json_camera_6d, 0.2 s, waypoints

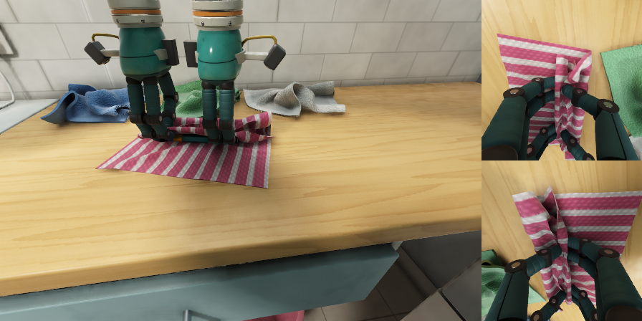R -25 -49 342, 1 77 63, -12 63 -77, 5, tips 0 -9 141, 12 14 145, -12 14 145. L -128 -54 350, 1 81 58, 12 -58 81, 6, tips 0 9 141, 12 -15 145, -12 -13 145. Base. Head -11 35. Camera 1059, 0 -82 -57
{"right": {"position": [-0.025, -0.049, 0.342], "rotation": [0.993, 0.070, -0.099, -0.122, 0.628, -0.768], "gripper": 0.005, "thumb": [0.000, -0.009, 0.141], "index": [0.012, 0.014, 0.145], "middle": [-0.012, 0.014, 0.145]}, "left": {"position": [-0.128, -0.054, 0.350], "rotation": [-0.993, -0.061, 0.099, 0.116, -0.578, 0.808], "gripper": 0.006, "thumb": [0.000, 0.009, 0.141], "index": [0.012, -0.015, 0.145], "middle": [-0.012, -0.013, 0.145]}, "base": [0.000, 0.000, 0.000], "head": [-0.193, 0.609]}

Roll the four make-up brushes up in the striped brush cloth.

{"right": {"position": [-0.025, -0.047, 0.345], "rotation": [0.992, 0.069, -0.102, -0.122, 0.627, -0.769], "gripper": 0.011, "thumb": [0.000, -0.014, 0.144], "index": [0.012, 0.014, 0.145], "middle": [-0.012, 0.015, 0.146]}, "left": {"position": [-0.129, -0.052, 0.352], "rotation": [-0.993, -0.061, 0.100, 0.117, -0.576, 0.809], "gripper": 0.012, "thumb": [0.000, 0.015, 0.144], "index": [0.012, -0.014, 0.145], "middle": [-0.012, -0.013, 0.145]}, "base": [0.000, 0.000, 0.000], "head": [-0.193, 0.609]}
